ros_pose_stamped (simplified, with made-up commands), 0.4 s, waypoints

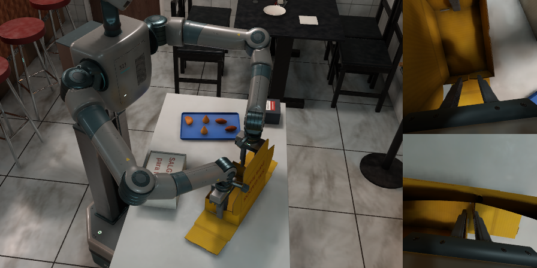R 611 -118 31, 0 0 -100, -1 -100 0, 22. L 607 121 84, -1 0 -100, -100 2 1, 46. Base. Camera 1052 -1014 1371, -38 63 -67, 85 52 0
right_pose: {position: {x: 0.6107, y: -0.1177, z: 0.0315}, orientation: {x: -1.000, y: 0.007, z: 0.002, w: 0.001}}
right_gripper: {position: 0.0222}
left_pose: {position: {x: 0.6073, y: 0.1211, z: 0.0843}, orientation: {x: 0.699, y: -0.715, z: -0.002, w: 0.002}}
left_gripper: {position: 0.0457}
base: {forward: 0.0000, left: 0.0000, turn_left: 0.000}

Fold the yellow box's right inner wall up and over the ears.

right_pose: {position: {x: 0.6114, y: -0.1211, z: 0.0340}, orientation: {x: -1.000, y: 0.007, z: 0.002, w: 0.001}}
right_gripper: {position: 0.0000}
left_pose: {position: {x: 0.6065, y: 0.1223, z: 0.0726}, orientation: {x: 0.699, y: -0.715, z: -0.002, w: 0.001}}
left_gripper: {position: 0.0467}
base: {forward: 0.0000, left: 0.0001, turn_left: 0.000}
